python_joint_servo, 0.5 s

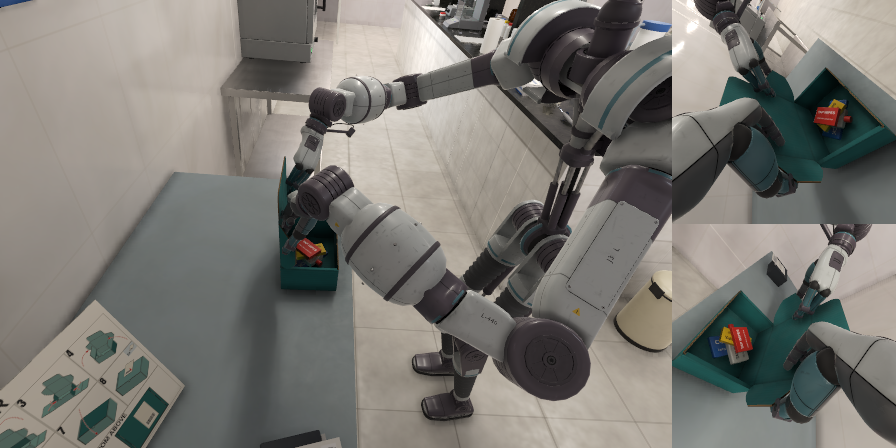R joints 54 45 -54 106 64 -56 -39, 680 -118 977, 39 -7 -92, 18 98 1, 35, tips 20 20 153, 22 96 154, 9 55 93. L joints 46 38 -39 105 63 -65 -49, 685 116 978, 40 4 -92, -12 99 -1, 34, tips 20 -20 153, 22 -95 154, 8 -54 93. Torso joints 560. Base. Camera 637 792 1575, -8 -77 -63, -100 4 8
right.servo_j([0.945, 0.790, -0.935, 1.858, 1.120, -0.977, -0.684])
right.gripper.move(0.035)
right.move_thumb(0.020, 0.020, 0.153)
right.move_index(0.022, 0.096, 0.154)
right.move_middle(0.009, 0.055, 0.093)
left.servo_j([0.795, 0.666, -0.685, 1.828, 1.103, -1.141, -0.864])
left.gripper.move(0.034)
left.move_thumb(0.020, -0.020, 0.153)
left.move_index(0.022, -0.095, 0.154)
left.move_middle(0.008, -0.054, 0.093)
torso.move(0.560)
base.move(0.000, 0.000, 0.000)

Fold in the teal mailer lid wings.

right.servo_j([0.819, 0.753, -0.852, 1.981, 0.756, -0.978, -0.178])
right.gripper.move(0.034)
right.move_thumb(0.023, 0.021, 0.154)
right.move_index(0.021, 0.096, 0.154)
right.move_middle(0.008, 0.055, 0.092)
left.servo_j([0.679, 0.620, -0.621, 1.956, 0.793, -1.098, -0.423])
left.move_thumb(0.023, -0.021, 0.153)
left.move_index(0.021, -0.098, 0.155)
left.move_middle(0.008, -0.055, 0.093)
